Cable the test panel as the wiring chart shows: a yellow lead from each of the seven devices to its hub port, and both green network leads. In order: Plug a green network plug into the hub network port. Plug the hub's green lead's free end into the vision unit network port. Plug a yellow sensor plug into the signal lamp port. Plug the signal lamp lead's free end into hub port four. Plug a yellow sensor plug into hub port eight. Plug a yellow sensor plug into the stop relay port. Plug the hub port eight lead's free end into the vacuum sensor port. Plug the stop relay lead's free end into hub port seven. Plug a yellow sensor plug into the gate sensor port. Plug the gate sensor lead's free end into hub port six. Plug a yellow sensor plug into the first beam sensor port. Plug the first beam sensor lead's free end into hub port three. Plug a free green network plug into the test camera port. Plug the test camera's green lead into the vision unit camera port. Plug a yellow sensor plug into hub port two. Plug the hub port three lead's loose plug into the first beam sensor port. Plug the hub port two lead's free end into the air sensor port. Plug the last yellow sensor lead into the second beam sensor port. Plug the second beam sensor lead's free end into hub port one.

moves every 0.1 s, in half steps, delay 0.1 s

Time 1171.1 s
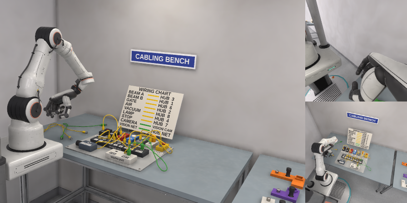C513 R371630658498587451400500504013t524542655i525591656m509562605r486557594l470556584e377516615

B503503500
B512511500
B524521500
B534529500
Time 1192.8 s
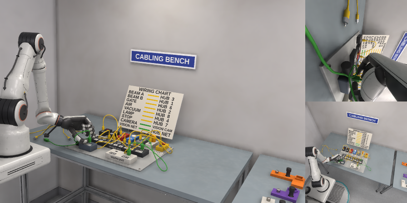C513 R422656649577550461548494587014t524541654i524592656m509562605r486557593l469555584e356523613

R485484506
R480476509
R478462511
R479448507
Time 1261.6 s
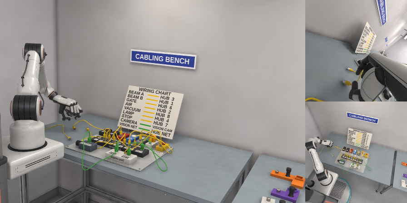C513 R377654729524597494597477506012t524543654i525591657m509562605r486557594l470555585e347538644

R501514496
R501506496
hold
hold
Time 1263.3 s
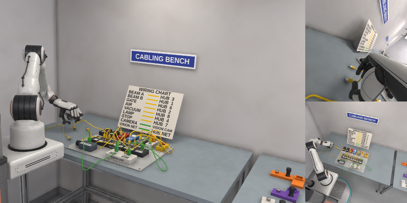C513 R377660729524597494597477506012t524543654i525591657m509562605r486557594l470555585e347541646

R505526505498502500500
R506524501
R505518495
R505512491
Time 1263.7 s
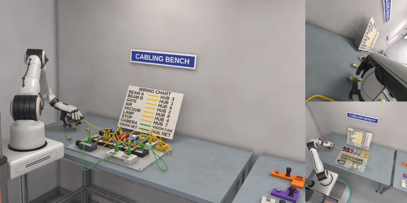C513 R378666730523597492597477505012t524543654i525591657m509562605r486557594l470555585e347545649

R504508488
R503504490
hold
R500498498
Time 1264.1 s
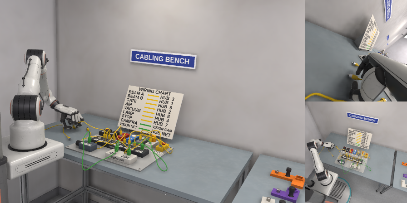C513 R379668729523597492597477505012t524543654i525591657m509562605r486557594l470555585e347546649

hold
hold
hold
Rt500504500i500496500
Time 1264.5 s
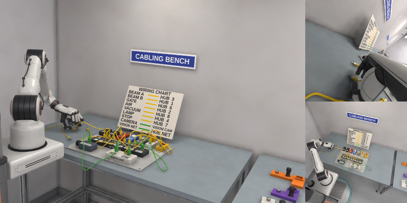C513 R379668729523597493597477505012t524543654i525591657m509562605r486557594l470555585e347546649

Rt500505500i500495500
Ri500495500
Ri501495500
Rt500502500i500499500
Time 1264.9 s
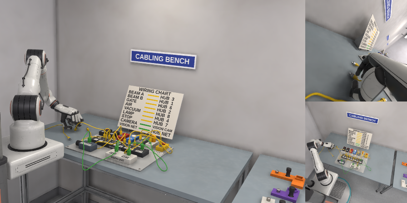C513 R379668729523597493597477505006t525547654i525587657m509562605r486557594l470555585e347546649

Rt500502500
Rt500503500
Rt500503500
Rt500504500
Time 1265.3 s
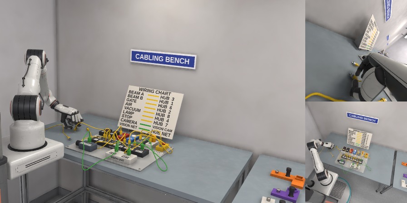C513 R379668729523597493597477505003t525550655i525586657m509562606r486557594l470555585e347546649

hold
Rt500503500
Rt500503500
hold
Rt500503500
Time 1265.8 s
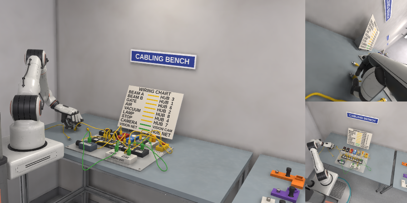C513 R379668729523597493597477505000t525555655i525586657m509562606r486557594l470555585e347546649

Rt500503500
Rt500503500
Rt500499500i500499500
Rt500501499i501496499m500500498r500500498l501500499
Rt499502500i500496500m500499500r500501500l501500500
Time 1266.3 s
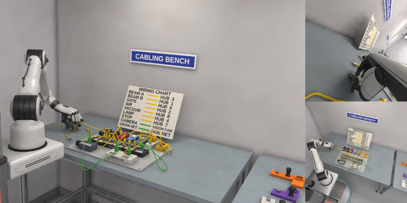C513 R379668729523597493597477505000t525558655i525586657m509562606r486557594l470555585e347546649

Rt500500499i500499499r500501500
Rt500502499i500497499m500500499r500500499l500500498
Rt501503498i501496498m500500496r500500496l500500496
Rm500500495r500500496l501500496
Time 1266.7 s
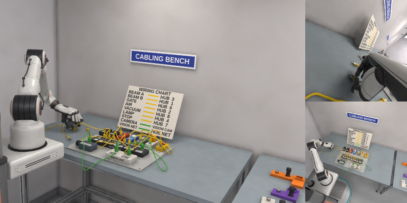C513 R379668729523597493597477505000t524559654i526583656m509561605r486557593l470555584e347546649

Ri500498499m500500495r500500496l501501496
Rt500501500m500500496r500500496
Rm500501496r500501496l500501497
Rl500501498
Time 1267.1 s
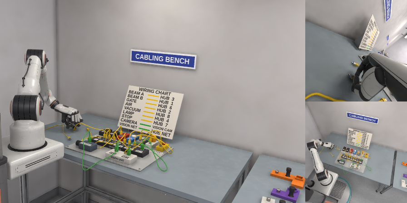C513 R379668729523597493597477505000t525561653i526581655m509562598r486557588l470556579e347546649

Rt499497502i499502502m500500503r500501502l500500502
Rt500497501i500501501m500499509r500499508l500499507
Rt499500500i500498500m500500506r500499505l501499505
Rt500502499m500501500r499500499l501500500
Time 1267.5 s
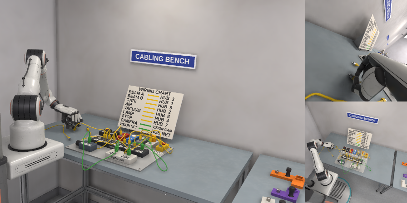C513 R379668729523597493597477505000t525560654i526582656m509561600r486558589l470556580e347546649

Rm500500496l501501496
Rt501500500i500499499l500500498
Rt500492501i499504500m500499501r500500501l500499501
Rt500483502i499510500m500500503r500500503l500500502
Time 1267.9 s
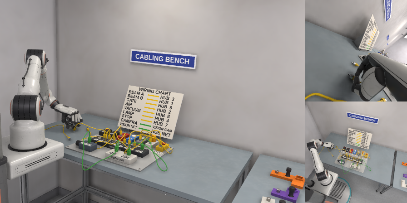C513 R379668729523597493597477505000t524561653i526580656m509561600r486557588l470557580e347546649

Rt500482502i499511501l500500502
Rt500488501i499507501m500500503r500500503l500500503
Rt500495500m500500503r500500503
Rl501500502
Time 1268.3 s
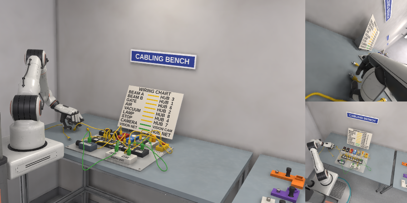C513 R379668729523597493597477505012t525543655i525591656m509561603r486557592l469556583e347546649

Rl501500501
hold
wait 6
R503498496502500500500
R503498496508500503500
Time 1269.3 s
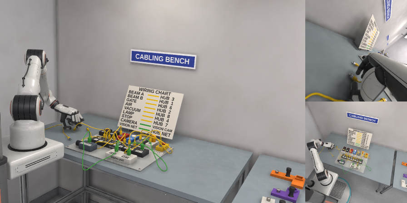C513 R379668729523597493597477505014t525541655i524592657m509561605r486557594l470556585e347546649

R503496496517500507500
R503496494527500510500
R505500493536500513500
R505500493540498516500
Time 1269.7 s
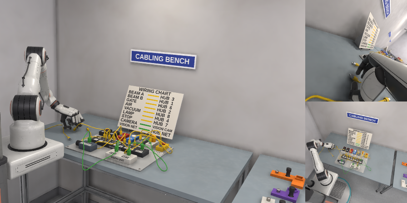C513 R379668729519598504598481502014t525541655i524592657m509561605r486557594l470556585e349541646

R505500493542498516500
R503500492542500516500
R503502492540500516500
R503502492534500513500
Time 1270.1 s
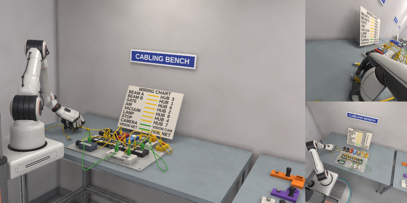C513 R379669730507594534600492499014t525541655i524592657m509561605r486557594l470556585e352532639

R503502494525500508500
R501500496514500504500
R500500498506500503500
hold
